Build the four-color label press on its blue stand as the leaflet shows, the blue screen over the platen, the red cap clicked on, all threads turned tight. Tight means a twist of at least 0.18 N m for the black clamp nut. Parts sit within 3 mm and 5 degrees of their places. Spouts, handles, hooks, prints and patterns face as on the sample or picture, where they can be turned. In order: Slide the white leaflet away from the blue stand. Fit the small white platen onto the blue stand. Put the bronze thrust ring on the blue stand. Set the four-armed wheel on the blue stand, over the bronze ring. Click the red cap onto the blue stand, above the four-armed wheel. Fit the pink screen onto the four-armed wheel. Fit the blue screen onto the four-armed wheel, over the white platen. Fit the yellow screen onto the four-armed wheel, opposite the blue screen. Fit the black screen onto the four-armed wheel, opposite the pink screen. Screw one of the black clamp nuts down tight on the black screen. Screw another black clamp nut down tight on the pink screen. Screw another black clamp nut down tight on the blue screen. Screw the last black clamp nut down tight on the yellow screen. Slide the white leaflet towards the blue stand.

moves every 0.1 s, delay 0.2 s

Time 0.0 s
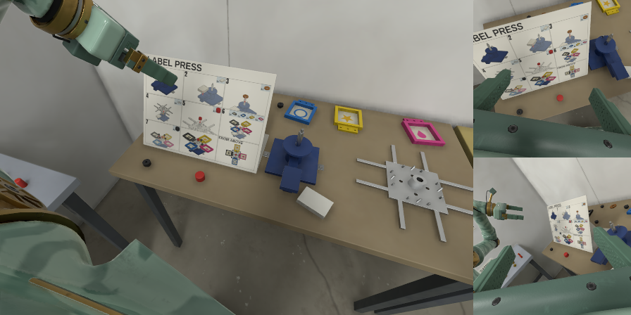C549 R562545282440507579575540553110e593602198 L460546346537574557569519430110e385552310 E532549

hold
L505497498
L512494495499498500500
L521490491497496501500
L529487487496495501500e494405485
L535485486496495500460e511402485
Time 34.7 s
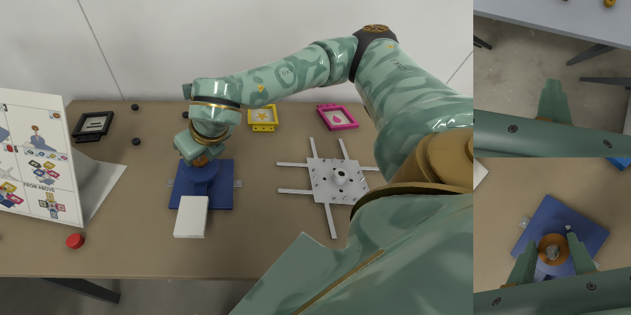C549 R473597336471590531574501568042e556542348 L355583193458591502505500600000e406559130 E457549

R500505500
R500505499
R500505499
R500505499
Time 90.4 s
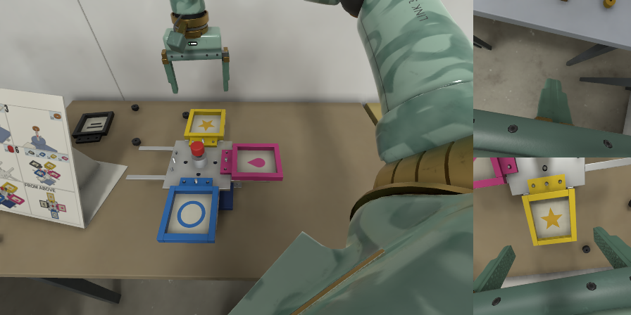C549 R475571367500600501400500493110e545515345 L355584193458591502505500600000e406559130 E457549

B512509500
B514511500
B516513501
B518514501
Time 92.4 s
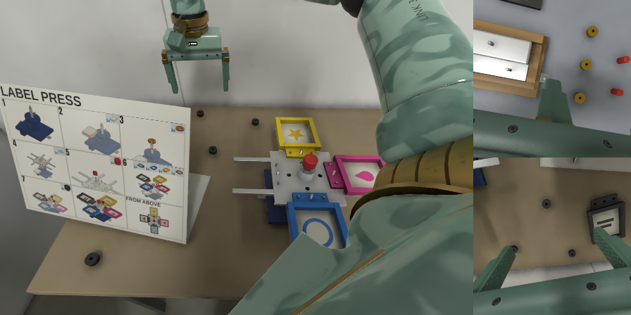C549 R476571367500600501400500493110e547515345 L355584193458591502505500600000e408559130 E457549

B526520501
B525519500
B523519500
B522518501
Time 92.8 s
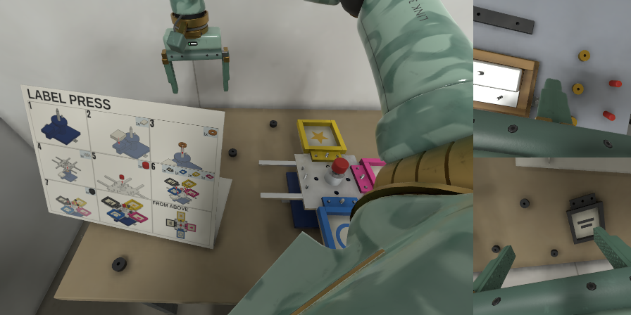C549 R476571367500600501400500493110e546515345 L355584193458591502505500600000e408559130 E457549

B520516501
B519514500
B517513500
B514511500
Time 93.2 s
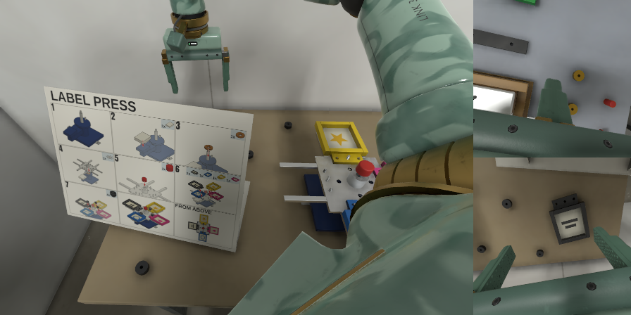C549 R476571367500600501400500493110e546515345 L355584193458591502505500600000e408559130 E457549

B512509500
B510508500
B507506501
B505504501
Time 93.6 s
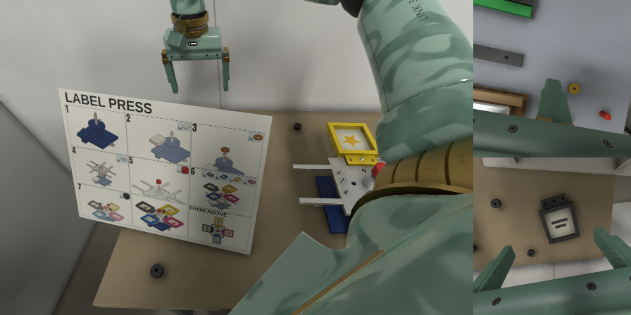C549 R476571367500600501400500493110e545515345 L355584193458591502505500600000e407559130 E457549

hold
hold
hold
hold
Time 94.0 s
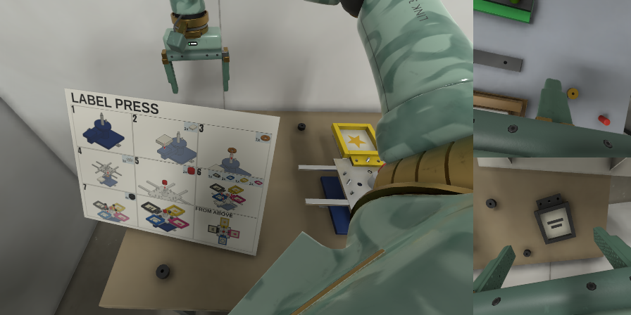C549 R476571367500600501400500493110e545515345 L355584193458591502505500600000e406559130 E457549

hold
R500507503500498500500
R500517505500497500500
R500533506499496500500
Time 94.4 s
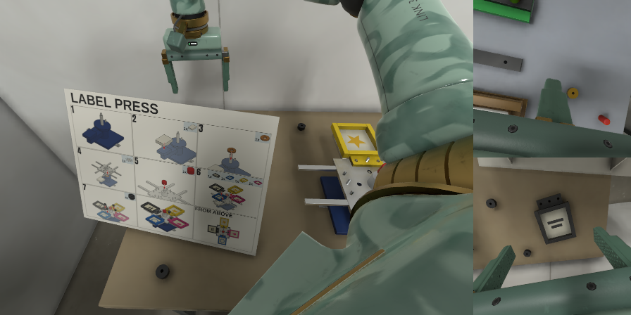C549 R476572367500600501400500493110e545515345 L355584193458591502505500600000e406559130 E457549

R500546505
R500555503500498500500
R500555500
R500547499
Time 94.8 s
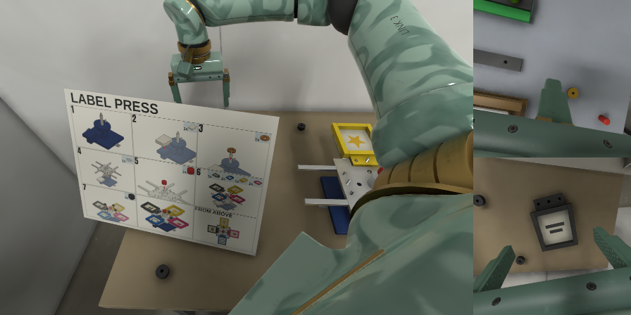C549 R475588370500600500401500489110e543521347 L355584193458591502505500600000e406559130 E457549

R500536500
R501525500
R501515499
R500506499
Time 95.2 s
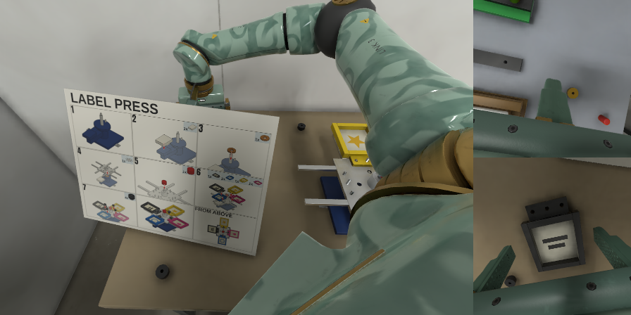C549 R475607370501600500401501488110e541531348 L355584193458591502505500600000e406559130 E457549

hold
hold
hold
R501508501
R502516502500500501500
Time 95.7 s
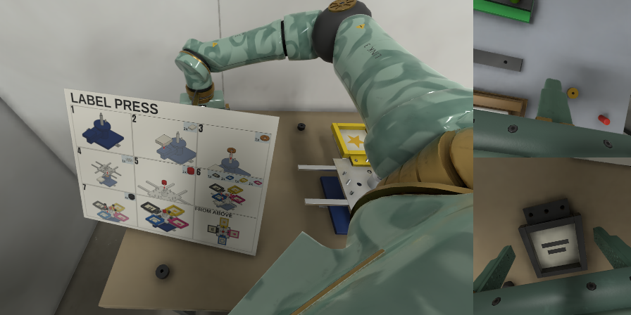C549 R475610370500600500401500488110e541533349 L355584193458591502505500600000e406559130 E457549

R501523501
R501525501
R501521500
R500513500
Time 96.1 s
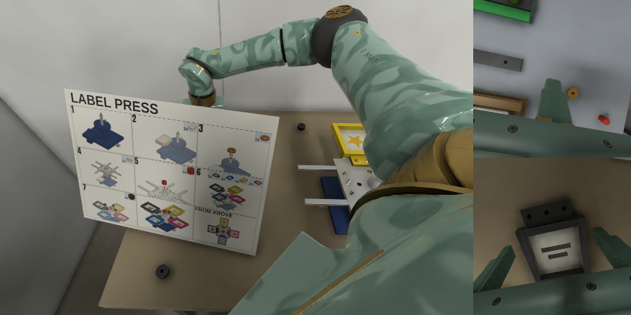C549 R476616370500600500401500488110e541537349 L355584193458591502505500600000e406559130 E457549

R500506500500500500500
hold
hold
hold
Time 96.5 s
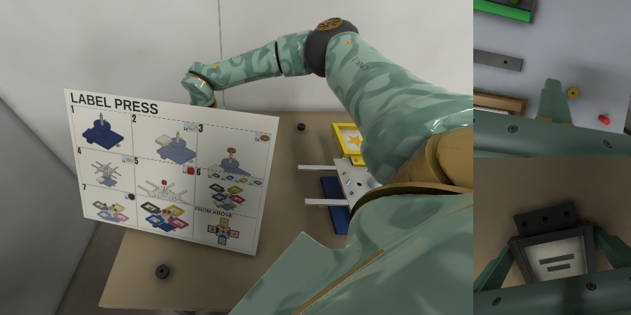C549 R476623370500600500401500488110e539540349 L355584193458591502505500600000e406559130 E457549

R500500499500500500485
hold
hold
hold
R501495500
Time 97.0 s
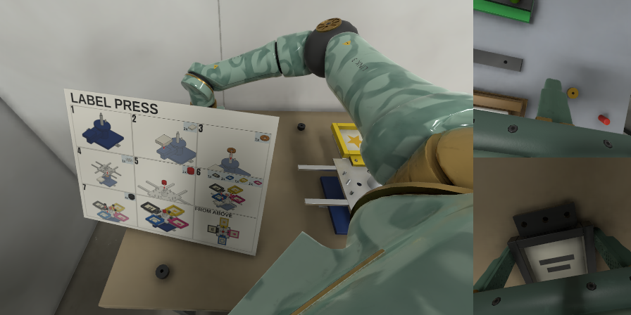C549 R476623370500600500401500488103e539540349 L355584193458591502505500600000e406559130 E457549

R501487500
R500476500
R500468500
R500469500
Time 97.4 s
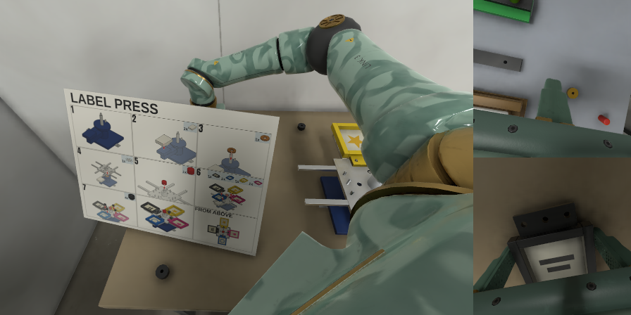C549 R476619370500600500401500488103e540539349 L355584193458591502505500600000e406559130 E457549

R501478500
R501488500
R500495500
hold
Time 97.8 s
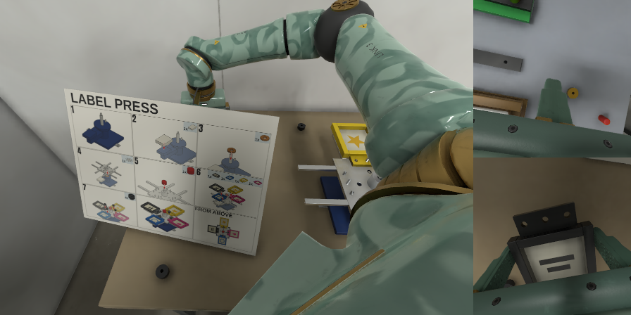C549 R476608370500600500401500488103e542533349 L355584193458591502505500600000e406559130 E457549

R500499499
hold
R500497500 L501498500
R500494500e500494499 L501494499e500494499
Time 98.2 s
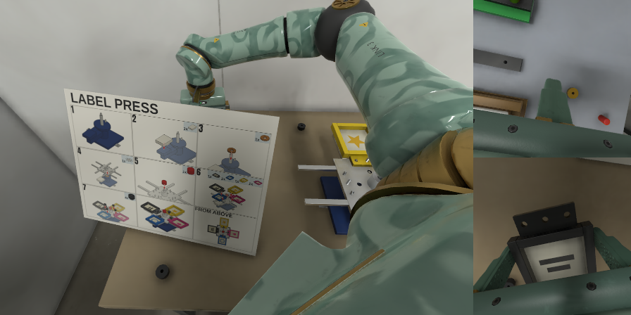C549 R476608370500600500401500488103e542533349 L355584193458591502505500600000e406559130 E457549

R500488500e500490497 L500489499e501488498
R501483499e500486496 L500485499e501482498
R501479499e500481495 L501480499e500476497
R500477500501500501500e500479495 L501477499e500474497
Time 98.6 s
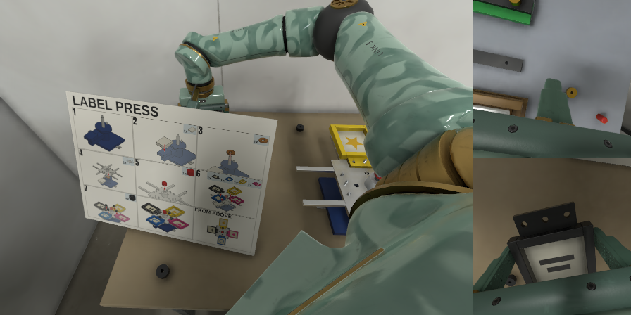C549 R475607371500600500401500488103e541534349 L354584194458591502505500600000e405560131 E457549

R500473500e500477495 L501473500e499472498
R501472500e499476495 L501472500e499472498
R501473499e498477495 L500474500e499472498
R500477500e497478495 L500477500e500473498
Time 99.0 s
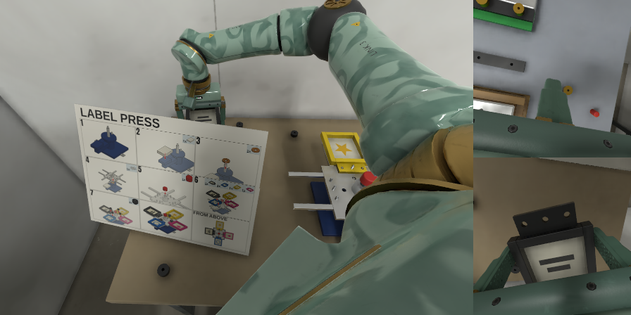C549 R472606374499600500401499488103e539534350 L352582197458591502505500600000e402558133 E457549

R500477500e497478495 L500477500e501474498
R501476500e498478495 L500476500e501474498
R501476499e498478496 L501477500e501474498
R500477500e497478496 L501477500e501474498
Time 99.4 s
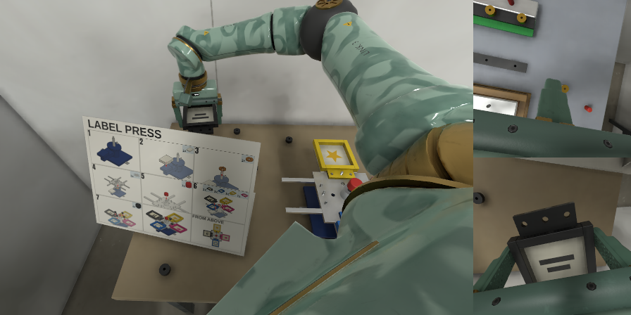C549 R470606376499600500401499488103e536534350 L350582199458591502505500600000e400556135 E457549

R500477500e497478496 L500477500e501474498
R500476500e498477496 L500476500e501474498
R500477500e497478496 L500477499e501475498
R501478500e497479496 L500478499e501475498
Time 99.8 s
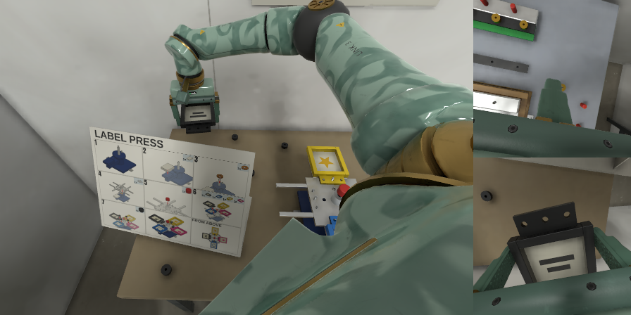C549 R468606379499600500401499488103e533535350 L348582201458591502505500600000e397555136 E457549

R501477499500500500500e498478497 L500478500e501475498
R500477499e498478497 L501477500e500475499
R500478500e497479497 L500478500e500476499
R500477500e498479497 L500478500e500476499
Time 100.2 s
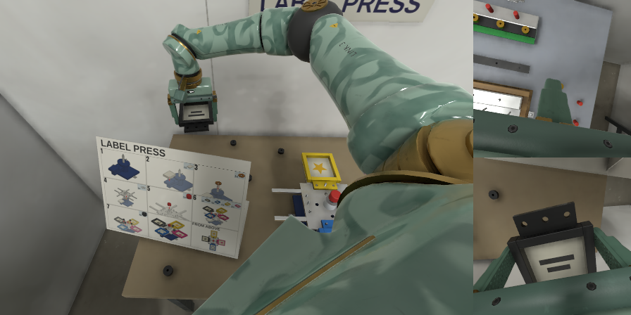C549 R466606380499600500401499488103e531535351 L346583203458591502505500600000e396553138 E457549

R500477500e498478497 L500477500e500476499
R501479500e497479497 L501479500e501477499
R501482500e497481497 L501482500e501478499
R500486500500500500500e497485498 L500487500e501482499
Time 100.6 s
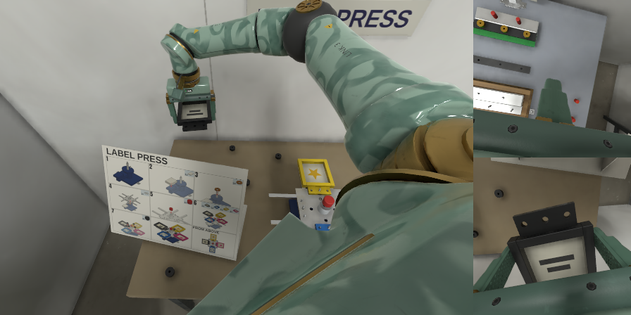C549 R465607382499600500401499488103e528535351 L345583205458591502505500600000e395552139 E457549

R500492500 L500492500e501492499
Le500498500
hold
hold
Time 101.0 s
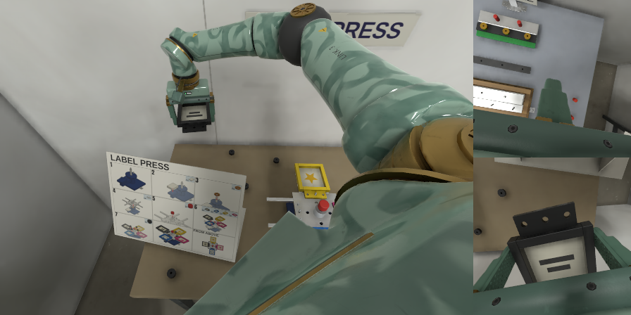C549 R464609383499600500401499488103e527536351 L344585205458591502505500600000e394552139 E457549

hold
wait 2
Re502509501
Re505518501
Re504521501
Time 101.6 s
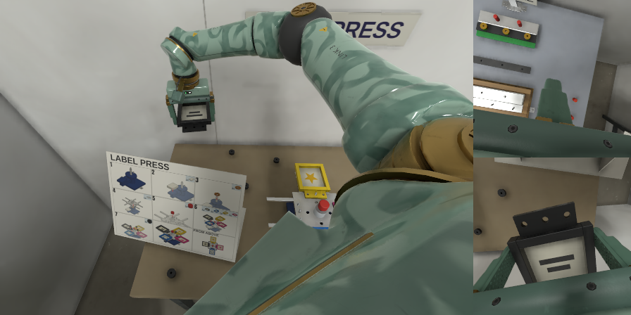C549 R464608383499600500401499488103e527535350 L344585205458591502505500600000e394551139 E457549

R500499500e502521500
Re501521499
Re501521498
R500499499e499519498
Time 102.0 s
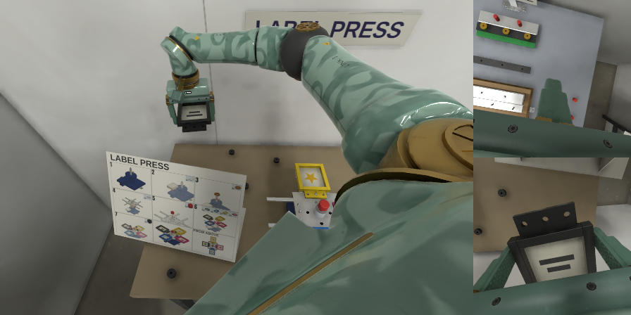C549 R464608383499600500401499488103e529544351 L344584205458591502505500600000e394551139 E457549

Re498519497
Re497520496
R503499500500503500500
R507499499501509500500
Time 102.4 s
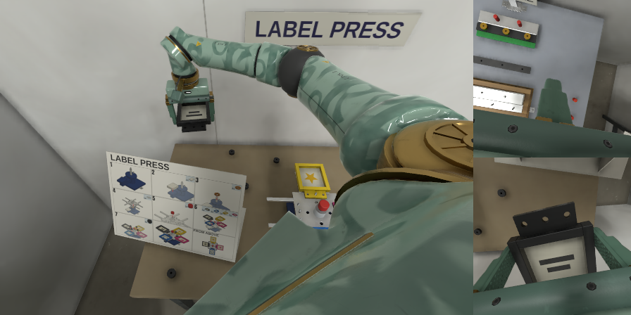C549 R464608382499600500401499488103e529552349 L344585205458591502505500600000e394551139 E457549

R515499498501519500500e516498503
R525499498500531500500e526495504
R532500496500541500500
R536501495500546500500
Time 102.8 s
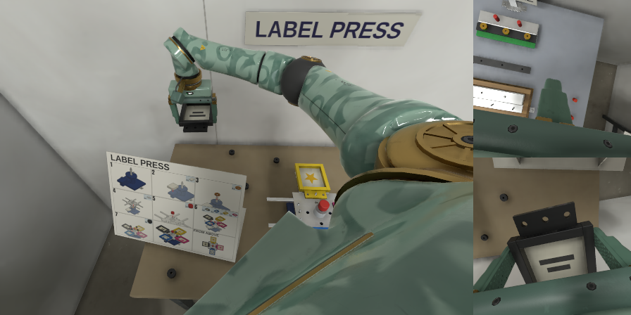C549 R468609382500600500400500503103e532556349 L344585205458591502505500600000e394551139 E457549

R536502494500548501500
R537502493500551501500
R537504491499553500500
R536505489499552500500
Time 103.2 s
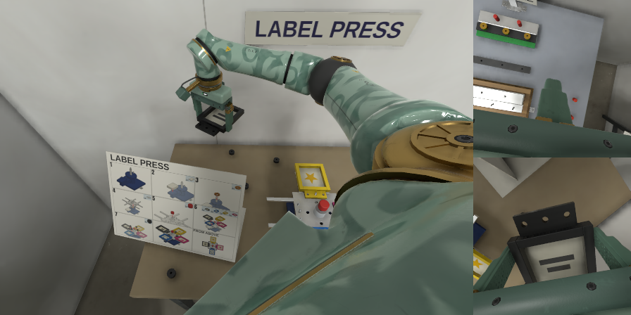C549 R482609380500600501423499564103e547557349 L344584205458591502505500600000e394551139 E457549

R535507488500552500500e533509489
R534508487500552500500
R533510485500553500500
R532511483499553500500
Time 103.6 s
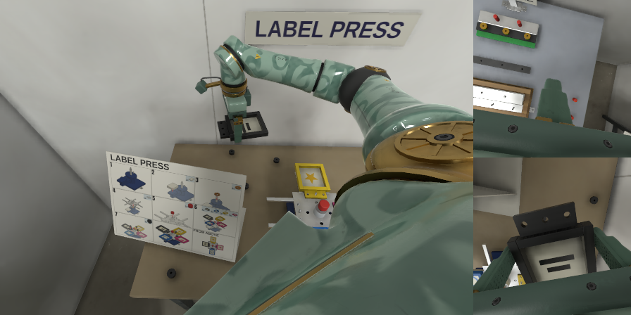C549 R498611376500600500491500600103e563560345 L344584205458591502505500600000e394551139 E457549

R531512482499553500500
R530514480499552500500
R529516478500553500500e528496483
R527517477500552500500e527494483 L500500499
